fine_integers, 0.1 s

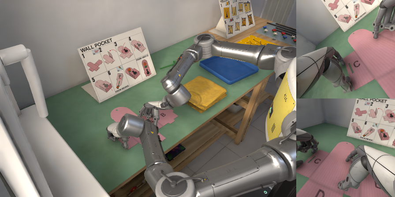R 635 -3 18, 19 38 -90, 87 -49 -2, 49, tips 11 6 134, 17 96 136, 6 47 80, -11 44 72. L 714 135 3, 0 -1 -100, -87 49 -1, 27, tips 15 -21 122, 17 -80 123, 6 -47 80, -11 -43 71. Base. Camera 380 790 858, 23 -74 -64, -95 -31 2
63522,-324,1823,-24608,-14356,-5338,4907,1133,640,13415,1673,9622,13554,645,4710,8047,-1087,4358,7160,71395,13502,346,15921,-27078,103,2656,1485,-2107,12202,1663,-8029,12305,643,-4736,8005,-1086,-4350,7098,0,0,0

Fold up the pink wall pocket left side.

63499,-328,582,-24739,-14549,-5477,5085,1133,440,13415,1573,9622,13454,645,4644,8046,-1018,4310,7164,71191,13039,231,15858,-27054,63,2698,1467,-2111,12230,1712,-8054,12320,644,-4744,8005,-1018,-4305,7158,8,-15,2
